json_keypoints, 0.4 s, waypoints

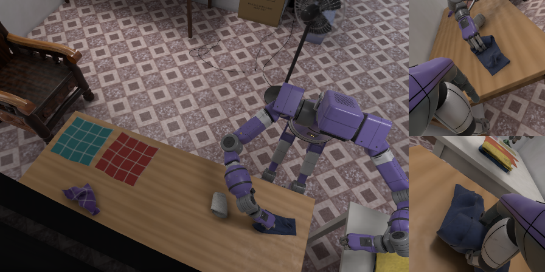R 532 -64 822, 0 9 -100, 0 100 9, 12, tips 16 31 123, 23 59 125, 6 58 124, -10 42 59. L 504 272 952, -1 0 -100, -26 97 0, 17, tips 15 -24 124, 15 -69 125, 7 -44 74, -10 -40 66. Base. Camera 964 -211 2184, -47 -21 -86, -43 90 1
{"right": {"points": [532.3, -75.1, 941.9, 532.3, -79.9, 820.9, 532.4, -47.9, 823.9], "thumb": [15.6, 31.3, 122.8], "index": [22.9, 58.6, 124.5], "middle": [6.3, 58.4, 124.1], "ring": [-9.9, 41.6, 58.8]}, "left": {"points": [504.5, 272.3, 1072.4, 499.1, 290.0, 952.4, 508.7, 253.9, 952.4], "thumb": [15.0, -24.4, 124.4], "index": [15.0, -69.4, 125.2], "middle": [6.5, -44.0, 73.9], "ring": [-9.9, -40.0, 65.8]}, "base": [0.0, 0.0, 0.000]}

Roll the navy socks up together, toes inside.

{"right": {"points": [532.4, -75.0, 943.0, 532.4, -73.9, 822.6, 532.4, -53.9, 824.5], "thumb": [15.6, 38.4, 121.8], "index": [23.0, 53.8, 123.5], "middle": [6.4, 53.2, 123.2], "ring": [-9.9, 43.0, 55.6]}, "left": {"points": [504.7, 272.0, 1072.3, 499.3, 289.7, 952.2, 508.9, 253.7, 952.3], "thumb": [14.8, -23.7, 124.4], "index": [14.9, -69.9, 124.8], "middle": [6.2, -44.5, 74.0], "ring": [-9.9, -40.0, 65.9]}, "base": [0.0, -0.1, 0.000]}
